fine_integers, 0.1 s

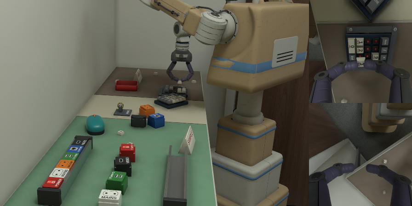R 312 -265 1053, 0 0 -100, 0 100 0, 20, tips 0 -19 130, 0 18 130. L 315 80 910, 0 0 -100, 75 66 0, 9, tips 0 14 130, 0 -12 131. Base. Camera -742 1333 1355, 66 -68 -32, -71 -70 4
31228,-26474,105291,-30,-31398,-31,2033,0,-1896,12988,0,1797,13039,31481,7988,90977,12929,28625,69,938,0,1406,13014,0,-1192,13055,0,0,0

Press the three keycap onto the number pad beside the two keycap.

31262,-26361,105310,-30,-31390,-28,2056,0,-1895,12977,0,1813,13026,31430,7638,90054,13205,28460,-69,0,0,841,12704,0,-369,12628,-2,-7,-2
